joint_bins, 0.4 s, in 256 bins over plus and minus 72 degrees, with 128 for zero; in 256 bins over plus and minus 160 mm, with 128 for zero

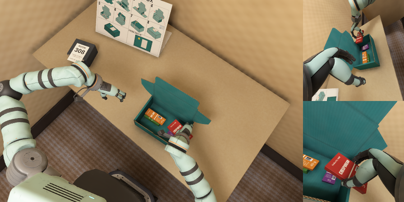R joints 48 36 -40 114 61 -113 115, 514 -97 129, 6 23 -97, 97 -25 0, 50, tips 13 5 104, 18 67 105, 4 68 105. L joints 56 76 -32 120 120 -80 16, 441 201 259, 0 0 -100, -49 87 0, 53, tips 12 -6 105, 18 -72 106, 3 -73 106. Torso joints 241. Base. Camera 235 -139 1144, 30 21 -93, 56 -83 -1

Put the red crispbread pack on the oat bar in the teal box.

145 105 115 101 119 146 111 112 128 128 128 128 128 128 128 128 128 128 128 128 128 128 128 128 169 128 128 128 128 128 128 128 128 128 128 128 128 128
